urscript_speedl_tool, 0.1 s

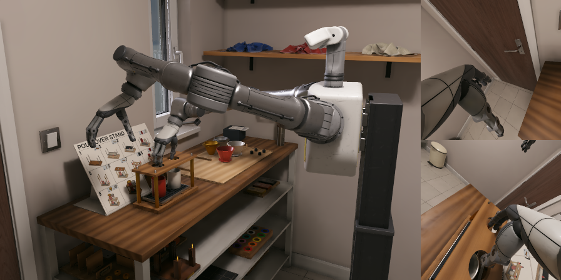R -187 530 1572, -11 99 7, -55 0 -83, 72, tips 11 7 134, 25 95 135, 7 95 135, -11 44 70. L -303 335 1192, 0 100 0, 90 -1 43, 104, tips 9 10 133, 25 -112 135, 7 -113 135, -11 -113 131. Base. Camera 1564, 0 27 96, 100 1 0

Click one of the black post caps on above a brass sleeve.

speedl(in_tool([-0.001, -0.030, -0.109, 0.01, 0.01, 0.04]), a=5) # right
rq_move(100) # right
set_thumb([0.007, 0.039, 0.000]) # right
set_index([0.000, -0.040, 0.000]) # right
set_middle([0.000, -0.035, 0.000]) # right
set_ring([0.000, 0.000, 0.000]) # right
speedl(in_tool([0.000, 0.000, 0.000, 0.00, 0.00, 0.00]), a=5) # left
rq_move(0) # left
set_thumb([0.000, 0.000, 0.000]) # left
set_index([0.000, 0.000, 0.000]) # left
set_middle([0.000, 0.000, 0.000]) # left
set_ring([0.000, 0.000, 0.000]) # left
set_base([0.000, 0.000, 0.00])
